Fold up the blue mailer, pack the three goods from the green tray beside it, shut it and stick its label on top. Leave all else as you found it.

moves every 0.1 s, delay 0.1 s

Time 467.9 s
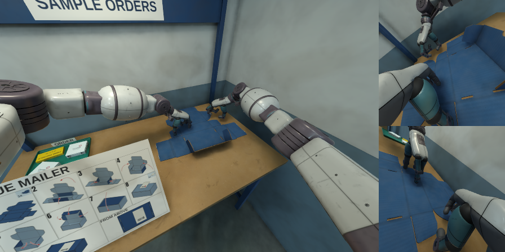C539 R549633440492600503409492542027t524525634i525591635m508554593e588572322 L488636406500600500422500438063t522499653i522385655m508446593e389541320 E503540

hold
hold
hold
R500505503 Lt503487501i500507500
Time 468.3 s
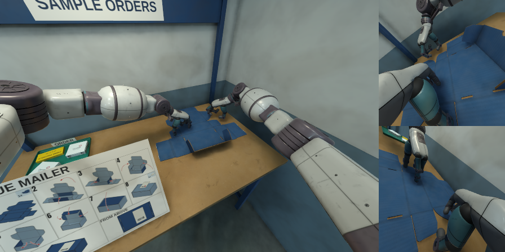C539 R549633441493600503410493542027t524525634i525591635m508554593e588572322 L488636406500600500422500438063t522499653i521385655m508446593e388541320 E503540

R500506503
Lt503486502
hold
hold
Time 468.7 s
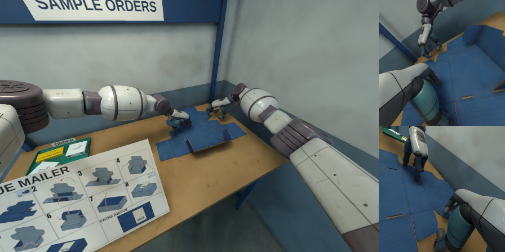C539 R549634441493600503410493542027t524525634i525591635m508554593e588572322 L488636406500600500422500438063t522499653i521386654m508446593e388541321 E503540

Li500506501
R501505503 Lt503486501
R502513503 L498520500
R502521502499500499500 L498521500
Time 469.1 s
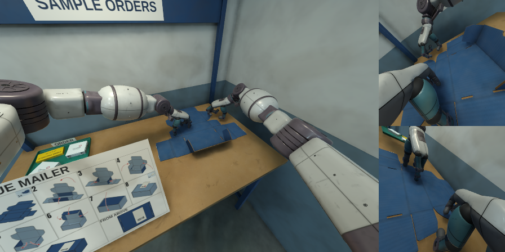C539 R549635441493600503410493542027t524525634i525591635m508554593e587573323 L488636406500600500422500437063t521499653i521386654m508446593e388541321 E503540

R502524502 Lt503485501
R500519503
R495512501500500500500 Li501505501
R491510499 L499521500
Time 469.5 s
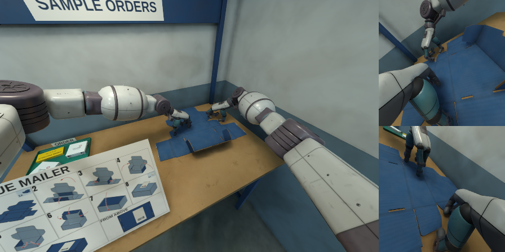C539 R549640441495600503410494542027t523525633i525591635m508554593e584574323 L488636406500600500422500437062t521498653i521386654m508446593e389542321 E503540

R488510498 L500521501
R486510499t503500501e508506496 L501521501
R487510500t505501500e505505497 L501521501
R489509501t508502500
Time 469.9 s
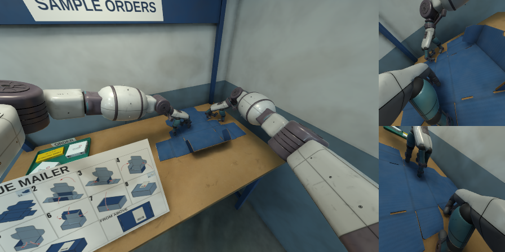C539 R547640440496600503409495542029t518524634i525591635m508554593e586574323 L488636407500600501422501437063t520500653i521388655m508446593e388542321 E503540

R490506501500500503500t510502500 Lt505483501i502503501
R490502501501501505500t511503499 Li502502501
R490499501503501508500t512504499 Lt505482501
R490496501505500512500t514504498 Lt504481501i501501501
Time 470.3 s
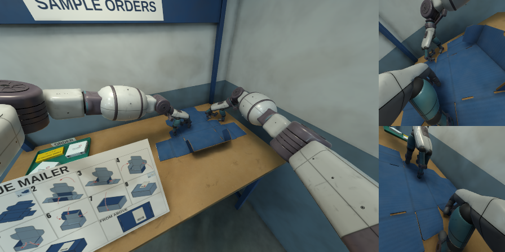C539 R547638439491599505410489541030t518522635i525591635m508554593e589576321 L488636406501600501422501437063t521501653i521389655m508446593e388541320 E503540

R490492500506500515500t515506497 Li501500500
R490491499506500515500t515507495
R489496499503500510500t516508495 Lt504480501i501499500
R488501500501500505500t516508494 Li501499500
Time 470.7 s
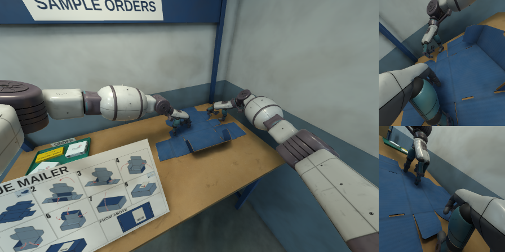C539 R547634440474596512412471538029t520523634i525591635m508554593e593581317 L488636406501600501422501437063t521501653i521389655m508446593e387541320 E503540

Rt516508495 Lt504480501i502498500
R486506500t516507496 Lt504480501i502497500
Rt515506497 Lt504480501
Rt515505499 Li502497500
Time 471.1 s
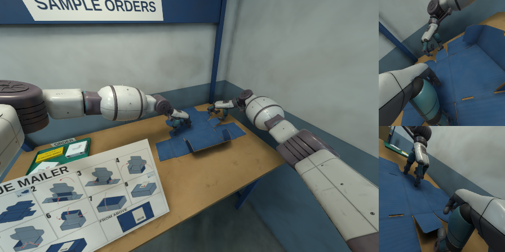C539 R547633440473596512412470537025t523527630i525591635m508554593e593580318 L488636407500600501422501437062t521500653i521388655m508446593e387541321 E503540

R484507500t514504500 Li501496500
R483501499500500502500t514503501 Li501496499
R481495497500497502500t513502502 Lt503480501
R478493495500496502500t512501503 Li501496499
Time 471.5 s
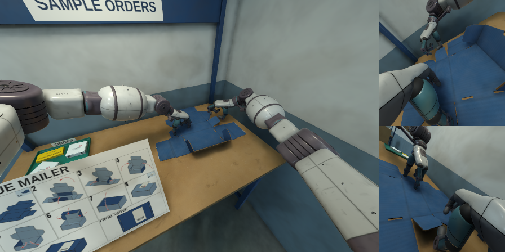C539 R546629439471595511411469534022t527530628i525591635m508554593e593579319 L488636407500600500422500437062t521498653i521387654m508446593e388541321 E503540

R476496494500496500500t511499505 Li501496500
R475501492498495496500t507497506
R474505491497494491500t506493508e498493503
R475507492496494486500t502492505 Lt503484500i501499500
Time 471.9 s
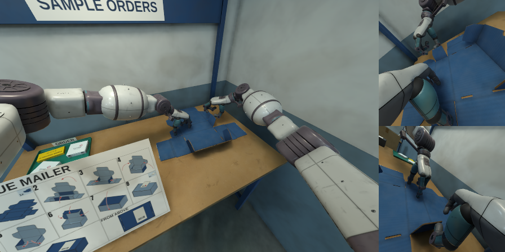C539 R537626435476597507407475528024t536528633i525591635m508554593e593577319 L488636406500600500422499437061t522496654i522384654m508446593e389541321 E503540

R478504494496495484500t499494502 Lt503485500
R477509493495496484500t497496501 Li500499500
R477515493496498487500t495498501 Lt502485501i500499500
R477519494498499492500t495500500 Lt502485501
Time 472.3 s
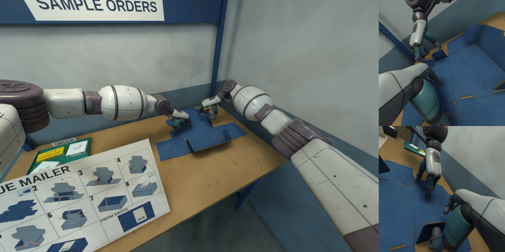C539 R529628431497600501403497523030t533522636i525591635m508554593e588573323 L488636406500600500422500437061t522497653i522385654m508446593e389541321 E503540

R478524494t494501499 Lt502485501i500499500
R479526494499500499500t493502498 Lt502485501
R483523496t492502498 Lt502485501
R490514499t494502498
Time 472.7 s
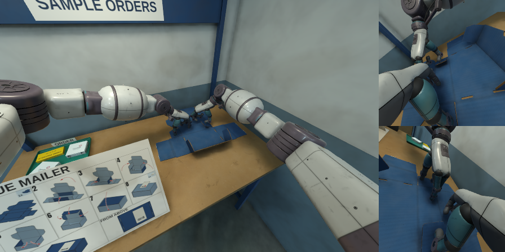C539 R520636427501600500403501523029t525524634i525591635m508554593e585577322 L488636406500600500422500437062t522498653i521386655m508446593e389541321 E503540

R497501502t496502499 Lt502485501
R500482503 Li500498500
R501467503t500501500e509483503
R501461503e510479504 Lt502485501
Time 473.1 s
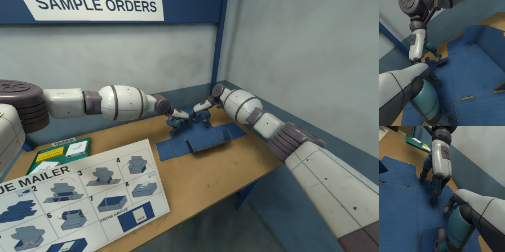C539 R519629427501600500403501523027t521526633i525591635m508554593e586574322 L488636406500600500422500437062t521498653i521386655m508446593e389541321 E503540

R501467503t502500500
R500484503t502500500
Lt502486501
Rt501500500
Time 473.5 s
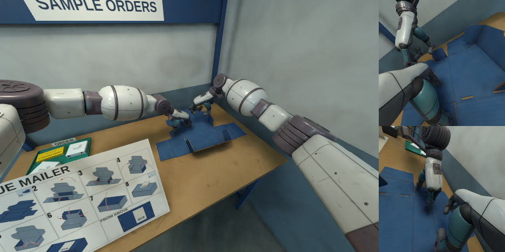C539 R519619427501600500403501523027t523526633i525591635m508554593e588570323 L488636406500600500422500437062t521498653i521386655m508446593e389541321 E503540

hold
Li501497500
hold
hold
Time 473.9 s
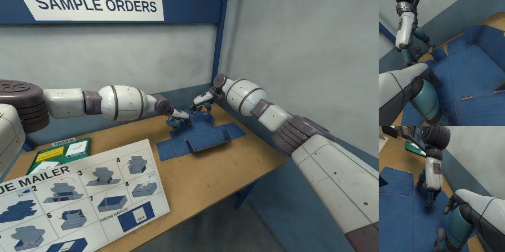C539 R519619427500600500403500523027t524526633i525591635m508554593e588570323 L488636406500600500422500437062t521498653i521387655m508446593e389541321 E503540

R507504501500507500500t501498501i500502501 L500514501t501491501i501500500
R513504498500514500500t499494507i498505507 L501506501t500492500i500504500
R518504496500518501500t497491512i497508512 L501498501t500491500i500509500
R516501494500518501500t497490516i497510516 L501491500t500490498i500512496
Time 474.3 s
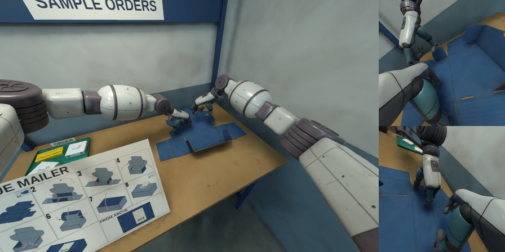C540 R523620425501600500407500538035t523520640i523597642m508554593e597571318 L488635405500600500422500437055t521493653i521390655m508446593e388541319 E503540

R515500492500518501500t499491513i499506511 L497484499501499499500t501490492i501511491e492490495
R514501491500518501500t502491508i500509507e530501484 L493482498501499499500t502490485i502509486e492488495
R515508492501517501500t502491503i500510502e528503484 L488487498501498499500t502490482i502508484
R514516493501516501500t501493501i500509501e523506485 L484493498501497499500t501495490i501504492
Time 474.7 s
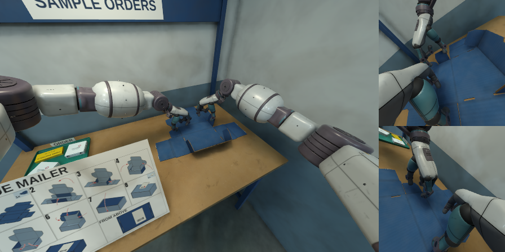C539 R529621422500600501420499560053t523508653i521609654m508554593e610572312 L486629405502600502423502436033t524479639i524405640m508446593e384537318 E503540

R510530495500511501500t500494500i500505500e513513488 L481499497500497499500t500496494i501504495
R505537498500506500500t499496500e503515492 L481500497501497499500t500491496i500504503m500500498
R501534499e497515496 L481501497501496499500t500500498i500501498m500500501
R500523500t499499500e497510498 L480501497501496498500t500501502i500501499m501500500
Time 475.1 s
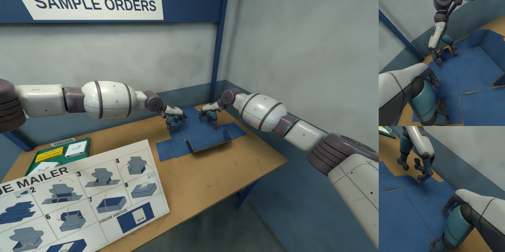C540 R532633420499600501427499569062t522502653i521614655m508554593e612578308 L478628404503600503427504432024t524472633i524409638m508446592e378536313 E503540

R500517500 L481500497501497498500t500497502i501506496m500500498
R500519499 L481502497501497499500t500501500i500499499m500500501
R501519500 L486506499500497500500t500501498i500499499m500500501
R502519500 L490511501500498500500i499497501
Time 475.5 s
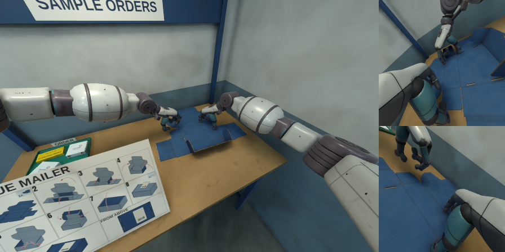C539 R532635422500600500427500569063t521501653i521614654m508554593e611579310 L471628403504600505430507429026t524474634i525410635m509446593e373537310 E503540

L495515502i500499500
Rt501502500 L498515502
L500511502
Rt501502501
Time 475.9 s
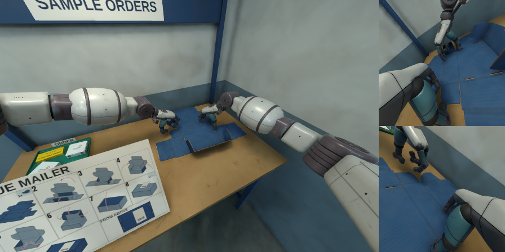C539 R532635421500600500427500569063t521500653i521614654m508554593e611579310 L470633403505600505430507428027t524475633i525409635m509446593e372539309 E503540

Rt501503501
Ri501501500
hold
Rt501503501
L500503504
Rt501503501 L500504505
Ri500501501
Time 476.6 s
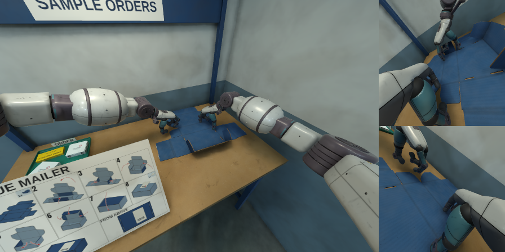C539 R532635421500600500427500569063t521501653i522614654m508554593e611578310 L470633403504600505430507429027t524475633i525409635m509446593e372539310 E503540

hold
Rt501504500
Rt500503500i500498500
Rt500509501i500491500m500500498 L501504503
R501521500t501517501i501482500m500499496 L503511503e504500503
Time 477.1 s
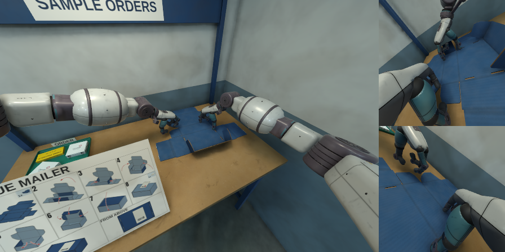C539 R532635421500600500427500568062t521501653i521614655m508554593e611579310 L470633403504600505430507429027t524475633i525409635m509446593e372539310 E503540

R502522500 L505519503499500499500
Rt501515501i501487501m500500496 L505522503
Rt501512501i501490501m500500496 L503521503
Rt501509501i501493501m500500496 L505514504
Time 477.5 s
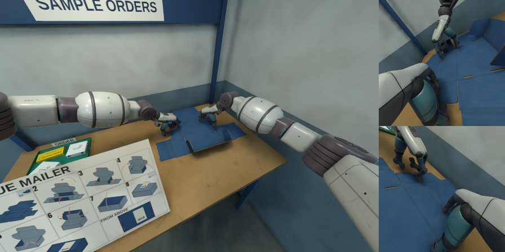C539 R531635422500600500427500568062t521500653i521612655m508554588e611579310 L471640403505600505430507429027t524475633i525409635m509446593e375543312 E503540

Rt501508501i501494501m500500496 L508507506
R502522499i501494500m500500496 L511504507
R500522499m500500496 L512504507
Rt501509501i501492501m500500497 L511505506t501498500
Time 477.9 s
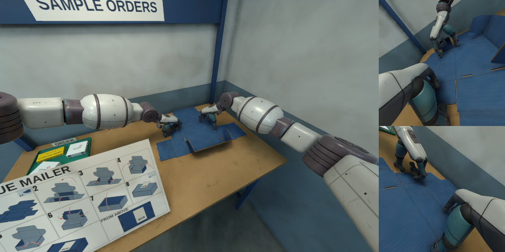C539 R532635422500600501427500569062t520500653i520612655m508554582e611579311 L473641405505600504430507429030t523478634i525409635m509446593e377544314 E503540

Rt502508501i502494501m500501497 L509505506t503496499
Rt502507501i502497501m500502499 L507503506t504494498
Rt503507501m500501501 L507501506501499499500
Rt503508501i502496501 L507498505503499497500t505492497e498498499
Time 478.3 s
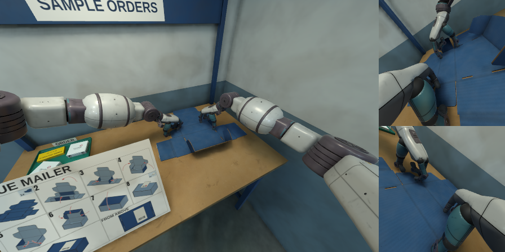C539 R532635422500600501427500569063t519500653i519611655m508555580e611579311 L474641405505600504430506429032t522479635i525409635m509446593e378543314 E503540

L508495505505499495500t505491496e495498497
L508493505506499493500t505490495
Rt502510501i502494500m500500499 L508491505507500492500t506490494
Rt503512501i502492500 L507491505508500491500t506490494
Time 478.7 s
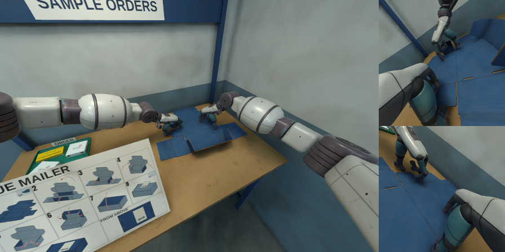C539 R532634422500600501428499569063t518499653i519611655m508555581e612578310 L475638405511599511431516430031t522478635i525409635m509446593e373543310 E503540

Rt503513501m500501498 L508492504509501490500t506490494
Rt503510501i502494501 L508496505507500492500t505490495
Rt503508501i502496501 L509501506503500496500t505491496
Rt504507501i502498501m500499501 L509504506
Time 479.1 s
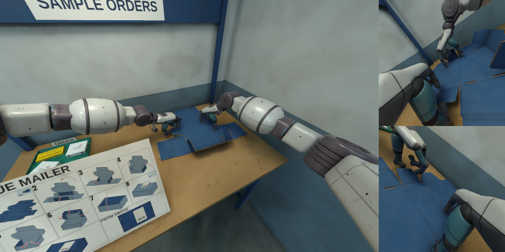C539 R532634422501600501428500569064t518499653i519611655m508556579e612579310 L475634405521595521432530433026t524474630i525409635m509446593e369545307 E503540

Rt504505501i502499500m500499503 Lt504494500
Rt504504501i502500500m500499505
Rm500499505 Lt504496502
Rt504503501i502501501m500499505 Lt503497503
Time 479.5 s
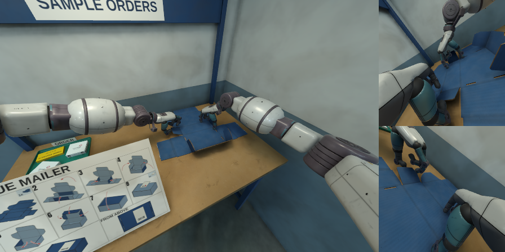C539 R532634422501600501428500569064t518499653i519611654m508555583e612579311 L475633405522595521432530433024t525471629i525409635m509446593e369545307 E503540

Rm500500504 L512502508501501499500
Rm500500504 L515496509501503499500t503498503
Ri502501500 L519491512501504498500t503497503e512491510
Rt504506501i502498500m500500501 L521491514501505499500t503498503e510504508
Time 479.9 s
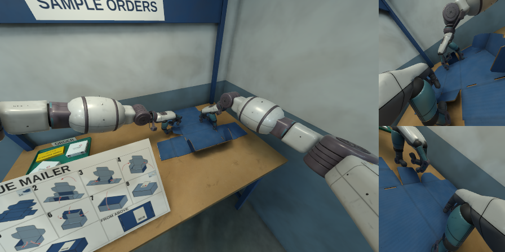C539 R532634422501600502428499569063t517499653i519611655m508554588e612579311 L477630406523595521430531436025t524473631i525409635m509446593e371540309 E503540

Rt504509501i502495500m500500497 L523496515498506503500t503498504e516510513
Rt504508501i503496501m500500496 L523502516494506508500t502499504e526504520
Rt504506501i502497501 L525505516491506512500t501500505e536495526
Rt504504501i502498501m500501497 L524510514490506514500t499503505e540492527
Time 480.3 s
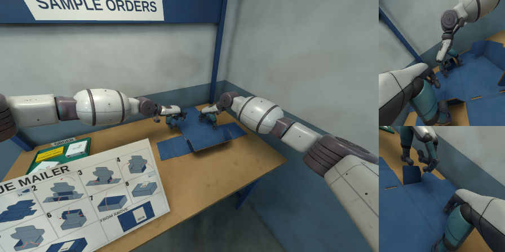C539 R532635422501600501428500569063t518500653i519612654m508554586e611579311 L485624410519597514423523441022t528470631i525409635m509446593e379541315 E503540

Ri502499500m500500499 L522516513491504513500t497505505e541494526
Rt503503501m500500501 L522521513492503512500t496507505e543495524
Rt503503501i502500500m500500503 L524518514495501508500t497504502
Rt503503501m500500504 L524517512t498502500
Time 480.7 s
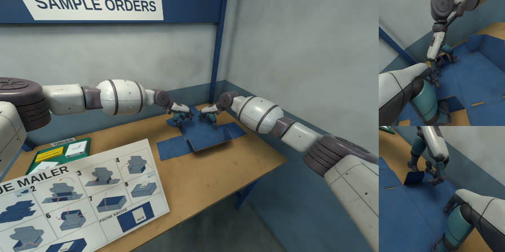C539 R531634421500600501427500569064t518498653i519611654m508554585e611578310 L493629413502600500417502444027t525475637i525409635m509446593e396540324 E503540

L521523510
Ri502502501m500500503 L519523510t499500498
L513518508500500500500
Rm500500502 L506508504t500499498
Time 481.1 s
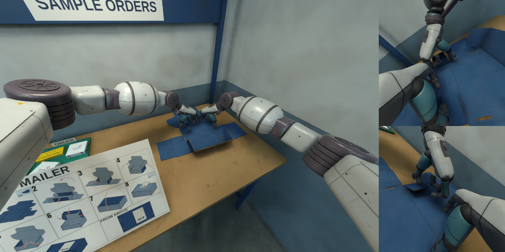C539 R532635422500600501428500569063t518499653i519610655m508554589e611579310 L501636416500600499417500444029t523477636i525409635m509446593e404545328 E503540

Rt503504501i502501500 L494495501t501499498
Rt503507501i502497500m500500499 L486487498t501498498e484487494
Rt503511501i502493500m500500496 L480484496e480483492
Rt503510501i502495501 L480486494e479486491
